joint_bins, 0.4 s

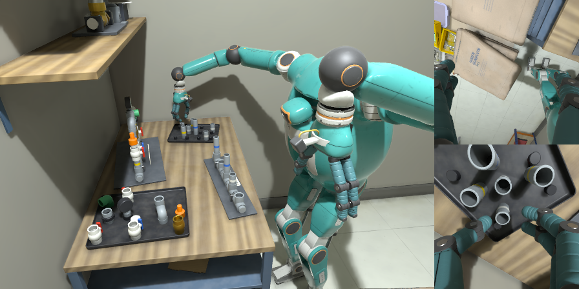R joints 57 86 -65 65 102 -73 -40, 432 -611 92, 1 1 -100, 86 50 1, 38, tips 0 -28 146, 12 27 147, -12 27 146. L joints 89 91 -56 84 -77 111 -73, 428 467 378, 0 0 -100, 0 -100 0, 126, tips 0 75 145, 12 -74 147, -12 -74 147. Torso joints 481. Base. Camera 782 833 745, -31 -82 -49, -93 37 -3

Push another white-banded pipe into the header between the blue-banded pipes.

125 121 128 111 129 129 116 77 128 128 128 128 128 128 128 128 128 128 128 128 128 128 128 128 255 128 128 128 128 128 128 128 128 128 128 128 128 128
